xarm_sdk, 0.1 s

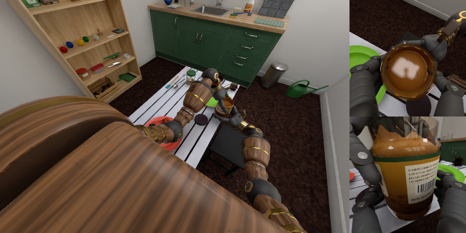R 700 61 70, 34 94 -7, 94 -34 0, 118, tips 0 -68 145, 23 67 147, 0 67 147, -23 67 147. L 700 60 126, 24 -52 -82, -91 -42 0, 87, tips 0 54 144, 23 -47 146, 0 -51 146, -23 -48 146. Camera 113 41 673, 49 33 -80, 56 -83 0
right.set_servo_cartesian([699.8, 61.1, 69.9, 178.7, -86.2, 71.4])
right.set_gripper_position(793)
right.move_thumb(0.0, -68.2, 144.8)
right.move_index(23.0, 67.1, 146.6)
right.move_middle(0.0, 67.1, 146.6)
right.move_ring(-23.0, 67.1, 146.6)
left.set_servo_cartesian([700.3, 60.2, 126.3, 179.9, -34.8, -65.1])
left.set_gripper_position(585)
left.move_thumb(0.0, 53.6, 144.4)
left.move_index(23.0, -46.8, 146.4)
left.move_middle(0.0, -50.9, 146.3)
left.move_ring(-23.0, -47.9, 146.3)

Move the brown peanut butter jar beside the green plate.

right.set_servo_cartesian([699.3, 60.6, 71.4, 178.3, -86.2, 71.8])
right.move_thumb(0.0, -68.8, 144.5)
right.move_index(23.0, 66.8, 146.8)
right.move_middle(0.0, 66.8, 146.8)
right.move_ring(-23.0, 66.8, 146.8)
left.set_servo_cartesian([699.7, 60.5, 128.5, 180.0, -34.9, -65.2])
left.set_gripper_position(487)
left.move_thumb(0.0, 16.4, 138.9)
left.move_index(23.0, -26.0, 144.4)
left.move_middle(0.0, -27.9, 145.3)
left.move_ring(-23.0, -26.1, 144.3)
